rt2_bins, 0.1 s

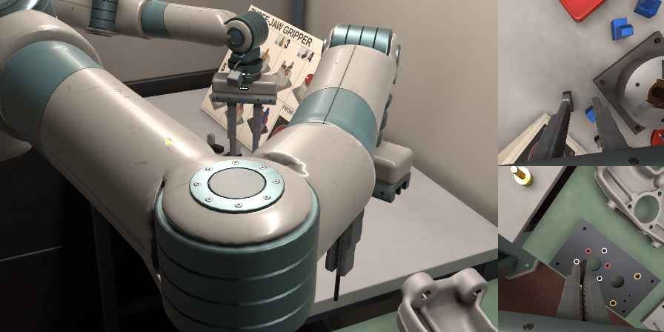R 349 -493 238, 0 0 -100, 29 -96 0, 4. L 614 60 78, 0 0 -100, -74 67 0, 36. Base. Camera -148 -961 735, 53 70 -48, 80 -60 1

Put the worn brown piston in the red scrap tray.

0 128 128 128 128 128 128 255 116 139 135 128 127 128 184 128 128 128
